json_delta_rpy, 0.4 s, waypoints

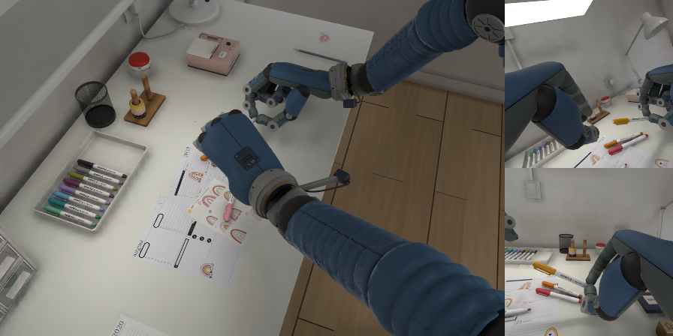R 772 -445 60, 48 40 -78, 87 -32 38, 0, tips 29 61 176, 33 86 179, 11 72 102, -19 69 90. L 772 -263 162, 44 -46 -77, -73 33 -60, 13, tips 26 -47 198, 29 -102 200, 11 -70 120, -19 -64 107. Camera 530 281 897, 19 -55 -81, -94 -34 1

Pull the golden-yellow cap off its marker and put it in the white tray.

{"right": {"position": {"x": 0.2, "y": -0.2, "z": -0.5}, "thumb": {"thumb_x": 2.4, "thumb_y": 13.9, "thumb_z": -6.1}, "index": {"index_x": 2.7, "index_y": -13.5, "index_z": -7.6}, "middle": {"middle_x": 0.0, "middle_y": -0.5, "middle_z": 0.7}, "ring": {"ring_x": 0.0, "ring_y": 0.0, "ring_z": -0.1}}, "left": {"position": {"x": -1.0, "y": -72.8, "z": -45.4}, "rotation": {"roll": 0.6, "pitch": -0.1, "yaw": 2.3}, "grip": 0.09, "thumb": {"thumb_x": 0.6, "thumb_y": 0.5, "thumb_z": -0.3}, "index": {"index_x": -0.5, "index_y": -1.0, "index_z": 0.2}, "middle": {"middle_x": -0.1, "middle_y": -0.4, "middle_z": -0.6}, "ring": {"ring_x": 0.0, "ring_y": 0.1, "ring_z": 0.0}}}
